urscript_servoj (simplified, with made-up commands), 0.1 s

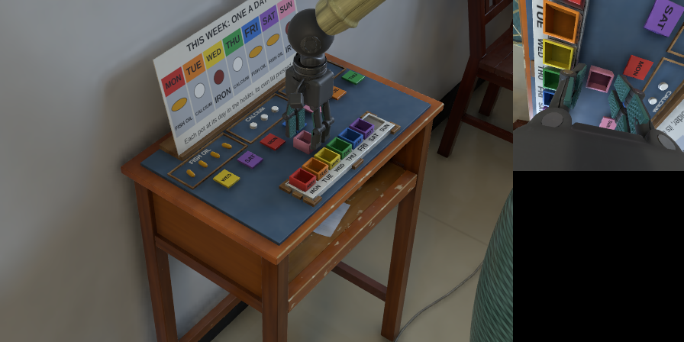R joints 148 9 25 112 -29 -46 -54, 663 -70 848, 0 0 -100, 100 6 0, 50. Torso joints 423. Camera -178 977 1929, 51 -55 -66, -74 -68 -1
servoj([2.5868, 0.1559, 0.4441, 1.9505, -0.5041, -0.7979, -0.9420])
rq_move(141)
set_torso([0.423])

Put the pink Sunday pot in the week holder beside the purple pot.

servoj([2.5775, 0.1515, 0.4394, 1.9545, -0.5087, -0.7820, -0.9393])
